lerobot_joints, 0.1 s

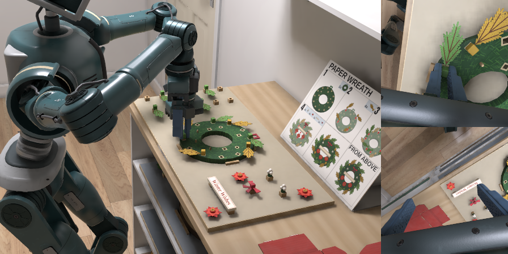R joints 127 57 -98 115 -62 102 -120, 363 -235 1150, 0 0 -100, 0 100 0, 110. L joints 93 40 -107 118 84 -74 13, 380 131 892, 0 -1 -100, 91 42 0, 12. Torso joints 398. Base. Camera 373 -1370 1778, 2 87 -50, 100 0 3
{"right_j1.pos": 127.3, "right_j2.pos": 56.6, "right_j3.pos": -98.2, "right_j4.pos": 114.6, "right_j5.pos": -61.6, "right_j6.pos": 102.3, "right_j7.pos": -120.4, "right_grip.pos": 100, "left_j1.pos": 92.6, "left_j2.pos": 39.9, "left_j3.pos": -107.4, "left_j4.pos": 117.7, "left_j5.pos": 84.3, "left_j6.pos": -74.3, "left_j7.pos": 13.3, "left_grip.pos": 11, "t1.pos": 398.5, "forward.pos": 0.0, "left.pos": 0.0, "turn_left.pos": 0.0}

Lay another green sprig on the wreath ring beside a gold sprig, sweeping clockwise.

{"right_j1.pos": 127.3, "right_j2.pos": 56.6, "right_j3.pos": -98.2, "right_j4.pos": 114.6, "right_j5.pos": -61.6, "right_j6.pos": 102.3, "right_j7.pos": -120.4, "right_grip.pos": 100, "left_j1.pos": 92.0, "left_j2.pos": 39.8, "left_j3.pos": -107.7, "left_j4.pos": 117.4, "left_j5.pos": 83.6, "left_j6.pos": -73.9, "left_j7.pos": 13.4, "left_grip.pos": 10, "t1.pos": 398.5, "forward.pos": -0.1, "left.pos": 0.0, "turn_left.pos": 0.0}
